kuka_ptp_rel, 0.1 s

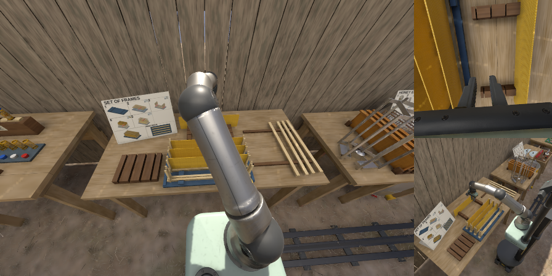R joints -36 46 -44 80 32 67 77, 632 93 216, 0 0 -100, 100 0 0, 22. Torso joints 572. Base. Camera 9 145 762, 64 -4 -77, -6 -100 0

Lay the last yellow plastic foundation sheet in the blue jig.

PTP_REL {A1 3.12, A2 3.55, A3 0.93, A4 -7.21, A5 0.56, A6 2.85, A7 1.07}
